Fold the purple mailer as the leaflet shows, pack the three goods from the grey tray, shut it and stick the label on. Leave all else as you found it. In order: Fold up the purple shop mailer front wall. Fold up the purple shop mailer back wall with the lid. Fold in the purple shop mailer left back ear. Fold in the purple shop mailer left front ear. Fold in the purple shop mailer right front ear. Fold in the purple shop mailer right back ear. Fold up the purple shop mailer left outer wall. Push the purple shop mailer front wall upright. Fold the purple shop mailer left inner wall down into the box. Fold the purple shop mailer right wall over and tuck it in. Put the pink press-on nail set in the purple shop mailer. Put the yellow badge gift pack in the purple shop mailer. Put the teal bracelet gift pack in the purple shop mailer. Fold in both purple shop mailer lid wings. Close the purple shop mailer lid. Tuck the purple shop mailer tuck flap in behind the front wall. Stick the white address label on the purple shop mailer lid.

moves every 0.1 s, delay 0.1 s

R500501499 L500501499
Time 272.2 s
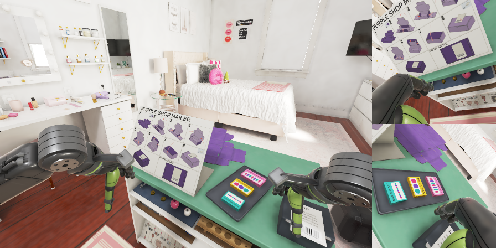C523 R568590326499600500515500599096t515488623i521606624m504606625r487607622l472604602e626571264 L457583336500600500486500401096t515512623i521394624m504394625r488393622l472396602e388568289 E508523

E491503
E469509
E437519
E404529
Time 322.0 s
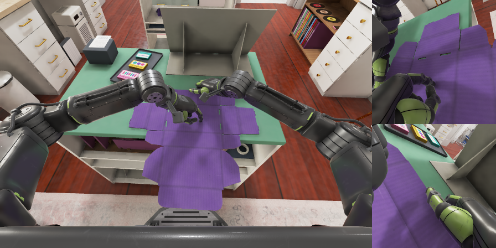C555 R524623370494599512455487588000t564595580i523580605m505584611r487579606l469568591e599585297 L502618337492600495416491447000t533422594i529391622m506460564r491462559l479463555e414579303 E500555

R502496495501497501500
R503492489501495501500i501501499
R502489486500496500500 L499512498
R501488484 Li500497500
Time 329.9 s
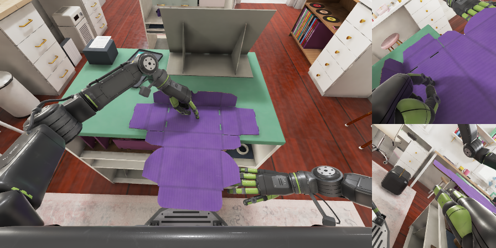C555 R554644283458591503410458506030t556604575i527643597m504653602r482645598l460623585e636562244 L498621351504599491401505509000t533422594i529390622m506460564r491462559l479463555e423581307 E500555

R480486500500501500500 Li497506502
R487479499500502500500
R493473500500503500500
R496470503500503501500 Li497507502
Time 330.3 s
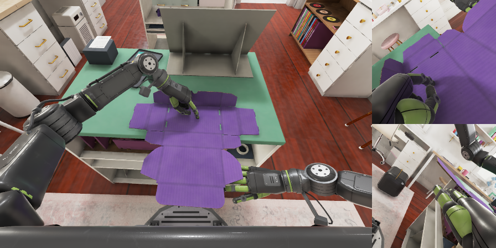C555 R547637283458591503410458507030t556604575i527643597m504653602r482645598l460623585e636562245 L498621351504599491401505509000t533422594i529390621m506460564r491462559l479463555e423581307 E500555

R497470507500505501500
R496471511500506500500
R494473515500507499500
R491478520500508499500
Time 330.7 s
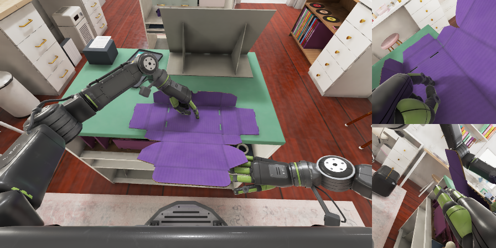C555 R545624286458591506410458515030t556604575i527643597m504653602r482645598l461622586e637554243 L498621351504599491401505509000t533422594i529390621m506460564r491462559l479463555e423581307 E500555

R489484525500508498500l499502498
R487489526500508497500
R486493526499508496500
R486497524499508496500l498501499e496517518
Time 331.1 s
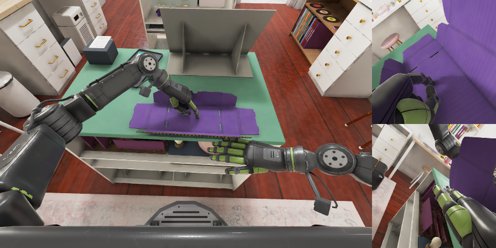C555 R541617296463592511411461525030t556604575i527643597m504653602r482645598l462623586e637556245 L498621351504600491401504509000t533422594i528390621m506460564r491462559l479463555e423581307 E500555

R486503521498507496500l497500499 Li498507503
R485506519498506496500
R485507517498506496500
R489505514499505497500l496501498
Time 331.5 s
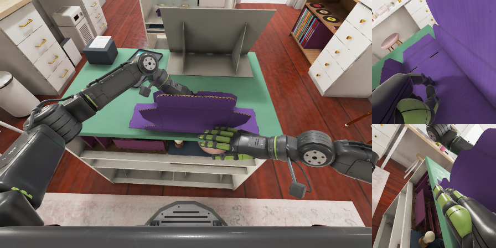C555 R534617305469594512412467534030t556604575i527643597m504653602r482645598l462623585e635565253 L498621351504600491401505509000t533422594i529390621m506460564r491462559l479463555e423581307 E500555

R495504508
Rl496501499 Li498507502
hold
hold
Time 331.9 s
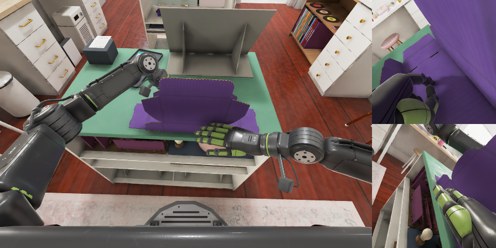C555 R533618307471595513413469537030t556604575i527643597m504653602r482645598l460624584e633569257 L498621351504600491401505509000t533422594i529390621m506460564r491462559l479463555e423581307 E500555

R496504503498502498500l497500498 Li498508502
R492506507497504496500
R491507509497505495500l497500500
R492507509497505494500 Li498508503
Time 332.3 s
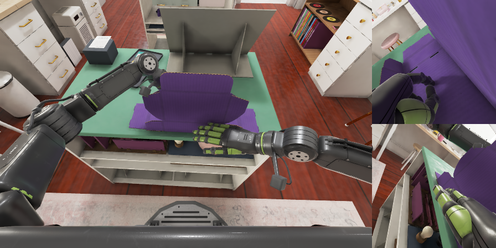C555 R531619309475596512413472541030t556604575i527643597m504653602r482645598l460623585e631572260 L498621351504600491401504509000t533422594i529390621m506460564r491462559l479463555e423581307 E500555

R494507510496504493500 Li498509503
R497506511496503492500l499500499
R499506512495501491500l500500499 Li498509503
R501506510494499492500l501499500
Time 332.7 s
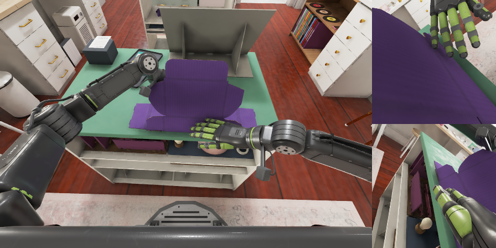C555 R529621313485598510414482547030t556604575i527643597m504653602r482645598l456625581e627578266 L498621351504600491401504509000t533422594i529390621m506460564r491462559l479463555e423581307 E500555

R505502498498496499500l502498502
R508499487502493507500l502497503
R512497479503491511500l501496504 L498510499501500505500i497509504
R516496475503491510500l501496504
